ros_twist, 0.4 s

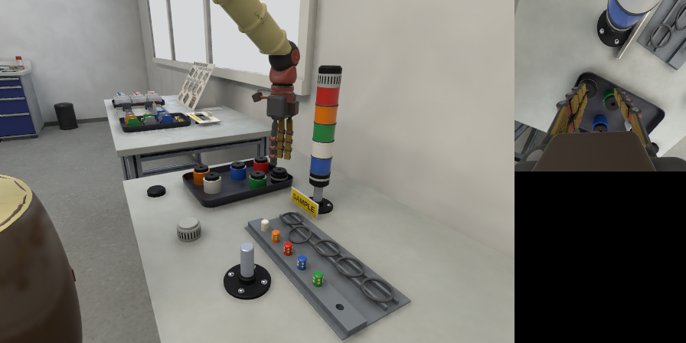R 774 -76 111, -2 0 -100, -98 -18 2, 60. Camera 93 -549 405, 71 58 -39, 63 -77 1

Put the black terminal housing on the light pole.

twist: {linear: {x: 0.058, y: 0.030, z: -0.062}, angular: {x: 0.01, y: -0.01, z: 0.10}}
gripper: {position: 0.060}
